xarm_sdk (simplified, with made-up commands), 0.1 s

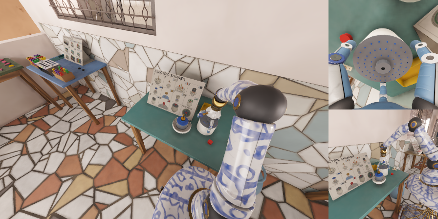R 532 33 899, 2 1 -100, 99 12 2, 133, tips 0 -74 147, 64 37 147, -65 37 147. Base. Camera 14 177 1528, 63 22 -75, 33 -94 0
arm.set_servo_cartesian([531.9, 33.2, 899.4, 178.6, -0.3, 97.1])
arm.set_gripper_position(796)
arm.move_thumb(0.0, -74.4, 146.9)
arm.move_index(64.3, 37.3, 146.7)
arm.move_middle(-64.8, 37.2, 146.5)
base.move(0.0, 0.0, 0.0)

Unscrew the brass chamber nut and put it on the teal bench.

arm.set_servo_cartesian([532.0, 33.3, 901.7, 178.6, -0.3, 97.1])
arm.move_thumb(0.0, -74.3, 147.0)
arm.move_index(64.4, 37.5, 146.7)
arm.move_middle(-64.9, 37.1, 146.6)
